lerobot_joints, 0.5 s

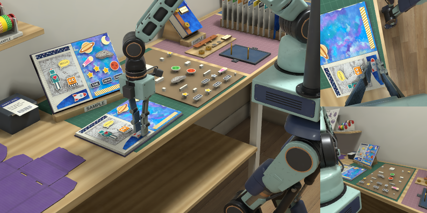R joints -58 44 -10 98 11 40 130, 354 401 38, -1 0 -100, -100 -4 1, 17. Torso joints 354. Base. Camera -633 1444 917, 57 -66 -49, -77 -63 -4
{"j1.pos": -58.4, "j2.pos": 43.6, "j3.pos": -10.1, "j4.pos": 97.8, "j5.pos": 11.3, "j6.pos": 40.1, "j7.pos": 130.1, "grip.pos": 12, "t1.pos": 354.4, "forward.pos": 0.0, "left.pos": 0.0, "turn_left.pos": 0.0}

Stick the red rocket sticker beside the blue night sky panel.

{"j1.pos": -58.3, "j2.pos": 43.9, "j3.pos": -10.0, "j4.pos": 97.8, "j5.pos": 11.4, "j6.pos": 39.7, "j7.pos": 130.0, "grip.pos": 23, "t1.pos": 354.4, "forward.pos": -0.1, "left.pos": 0.0, "turn_left.pos": 0.0}
